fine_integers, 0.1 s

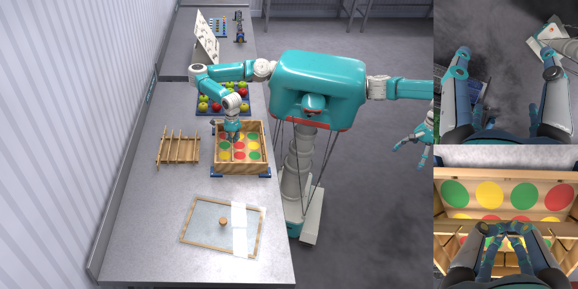R 372 -317 76, 1 5 -100, -91 41 1, 3, tips 0 -7 121, 8 0 122, 0 9 122, -8 0 123. L 467 387 295, 1 0 -100, 0 -100 0, 126, tips 0 73 123, 73 0 123, 0 -73 123, -73 0 123. Base. Camera 1463 4 1067, -70 -26 -67, -34 94 0
37242,-31710,7563,-16837,26166,558,252,0,-695,12144,754,0,12232,0,897,12153,-799,0,12261,46724,38746,29542,31393,-12,80,12610,0,7273,12312,7279,0,12309,0,-7277,12310,-7280,0,12308,0,0,0

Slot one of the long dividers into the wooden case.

37223,-31745,5731,-16852,26153,549,0,0,1970,9860,-3047,0,8312,0,-2688,8652,3036,0,8231,46731,38744,29539,31393,-14,78,12610,0,7273,12312,7280,0,12308,0,-7277,12310,-7280,0,12308,-1,0,0
